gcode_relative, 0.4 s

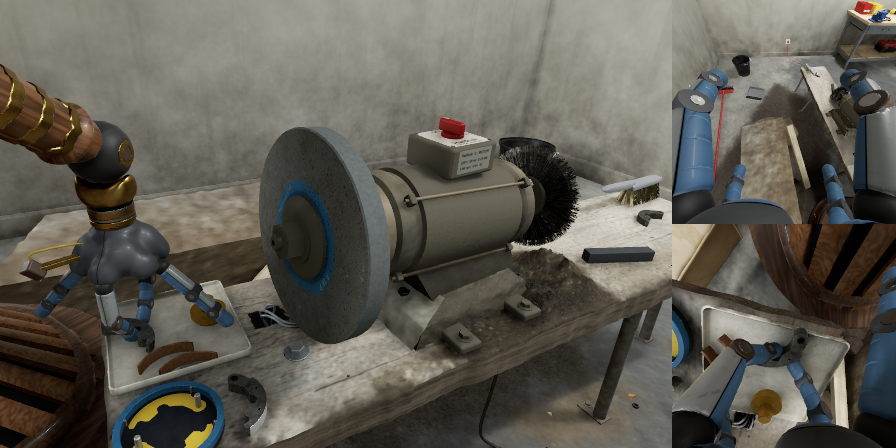R 225 -272 25, 0 0 -100, 84 54 0, 18, tips 0 -17 179, 146 0 157, 0 20 179, -146 0 158. L 641 195 726, 66 -56 -50, -13 -74 66, 195, tips 0 110 179, 110 0 179, 0 -110 179, -110 0 179. Base. Camera -64 -854 494, 74 51 -44, 58 -81 2

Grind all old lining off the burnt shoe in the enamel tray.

T1 G91 G1 X0.0 Y0.0 Z0.0 A0.0 B0.0 C0.0 S1.3
T1 M100 (thumb) 0.0 2.8 -0.8
T1 M100 (index) -8.3 0.0 6.8
T1 M100 (middle) 0.0 -3.3 -1.9
T1 M100 (ring) 9.3 0.0 6.9
